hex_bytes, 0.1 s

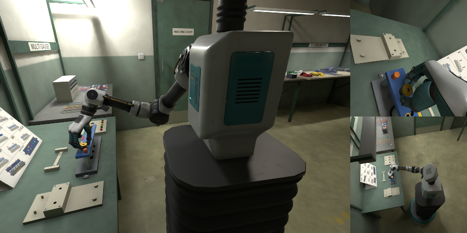R -425 427 708, 0 100 1, -52 1 -85, 25, tips 14 25 125, 24 65 125, 6 66 125, -10 40 66, -21 39 60. Base. Camera 555, 0 38 93, 100 0 0

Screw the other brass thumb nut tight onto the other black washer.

8008008007FE803810C598008008008037ED801800815801800800800800800800800800800
